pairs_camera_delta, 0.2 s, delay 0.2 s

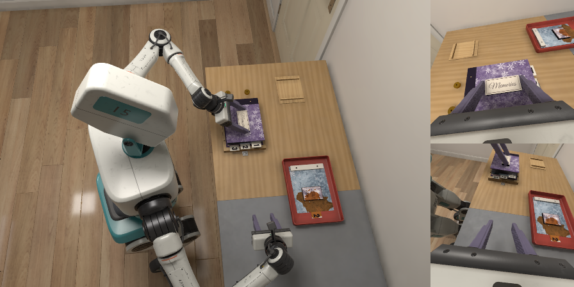R 177 275 1292, -7 -29 95, 100 -7 5, 54. L 120 -102 1491, 66 27 70, 9 90 -42, 99. Base. Camera 2193, 1 -42 -91

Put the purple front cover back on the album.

R: position x=+0 y=+0 z=+0 rotation rx=+0.0 ry=+0.0 rz=+0.0 | L: position x=+0 y=+2 z=+5 rotation rx=+0.1 ry=+0.0 rz=-0.1 grip=-10 | base forward=+0 left=+0 turn_left=+0.0
